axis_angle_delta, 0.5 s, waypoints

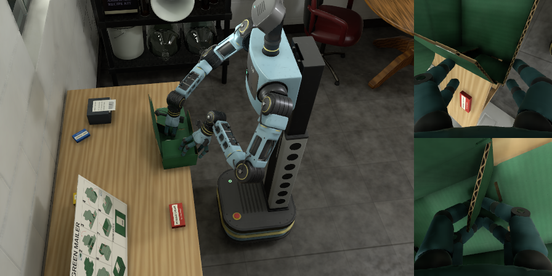R 472 -78 800, 18 7 -98, -28 -95 -12, 0, tips 19 -9 129, 19 3 127, -19 4 129, -19 -5 130. L 386 103 870, 52 12 -84, -82 -18 -54, 84, tips 19 50 131, 19 -49 132, -19 -48 132, -19 48 132. Base. Camera 469 1278 2395, -8 -63 -77, -99 12 1

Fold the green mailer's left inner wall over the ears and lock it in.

right position: 0.2 -0.2 -0.8; rotation: 0.23 0.97 0.11 3.2; thumb: -0.1 2.3 -1.4; index: 0.0 -3.1 -2.3; middle: 0.0 -3.5 -2.7; ring: 0.0 3.6 -2.9
left position: 1.1 -2.4 -0.8; rotation: -0.09 0.86 -0.49 24.3; gripper: 7.4; thumb: 0.0 -0.5 0.1; index: 0.0 0.7 0.0; middle: 0.0 0.6 0.1; ring: 0.0 -0.6 0.0
base: 0.0 0.0 0.0
